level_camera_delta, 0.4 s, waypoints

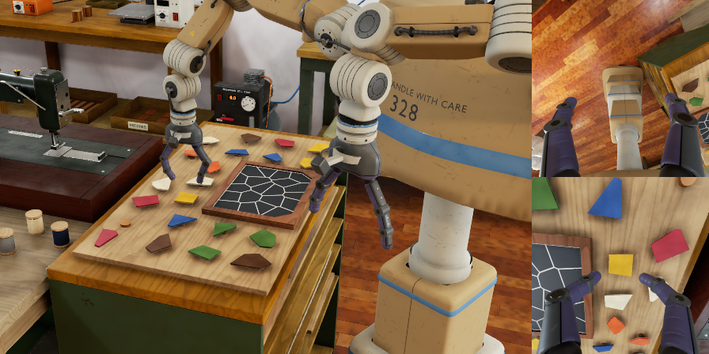R -188 766 1505, 0 100 0, -97 0 25, 56, tips 0 -37 146, 0 36 146. L 140 549 927, 0 100 0, -69 0 72, 126, tips 0 75 146, 0 -74 147. Base. Camera 853, 1 45 89, 100 -1 0

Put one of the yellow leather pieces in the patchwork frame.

R500557503500502500501t500500500i500500500 L500500500500500500500 B500500500
